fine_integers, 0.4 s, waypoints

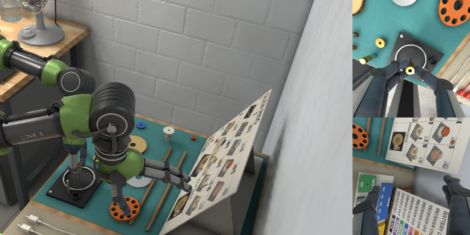R 639 -48 234, 59 19 -78, 75 23 62, 126, tips 0 -75 146, 12 74 147, -12 74 147. L 387 119 71, 0 2 -100, 26 -97 -2, 8, tips 0 13 146, 12 -13 147, -12 -10 146. Camera 736 -551 854, -11 77 -62, 97 23 11
63944,-4788,23360,15655,21361,7505,12610,0,-7487,14558,1151,7368,14672,-1152,7368,14672,38660,11851,7085,-30948,-4033,1,770,0,1310,14561,1152,-1303,14667,-1152,-1038,14636

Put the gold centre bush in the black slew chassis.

63972,-4760,23327,15652,21359,7503,12610,0,-7483,14560,1151,7361,14675,-1151,7361,14675,38608,11819,6752,-30935,-4038,-11,0,0,856,14379,1152,-899,14559,-1151,-667,14513
